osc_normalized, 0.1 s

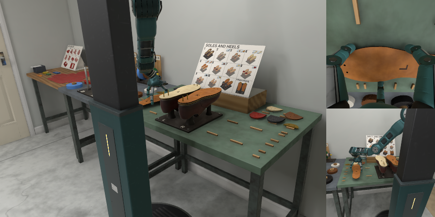R 402 360 34, 0 -1 -100, -87 50 0, 131, tips 0 -74 153, 62 36 153, -66 38 153. Base. Camera -606 -832 553, 62 70 -35, 73 -68 -6

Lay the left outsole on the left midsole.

[0.007, -0.003, 0.038, 0.000, 0.000, 0.000, -0.58, 0.000, 0.000, 0.000, 0.000, 0.000, 0.000, -0.006, 0.000, 0.000, 0.000, 0.000, 0.000]
